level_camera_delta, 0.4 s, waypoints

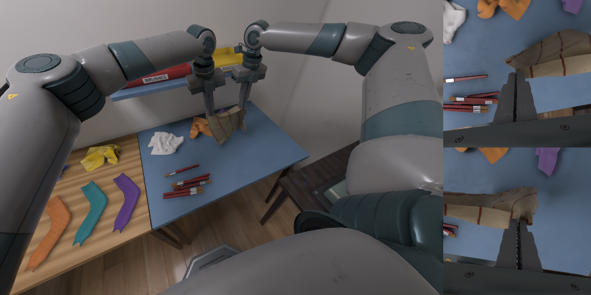R 94 384 589, -8 100 2, 90 6 43, 3. L -48 383 525, 5 100 7, 91 -7 41, 1. Base. Head -23 49. Camera 651, 0 76 65, 100 0 0

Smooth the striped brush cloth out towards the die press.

R500500500500500500497 L501500500500500500499 B500500500
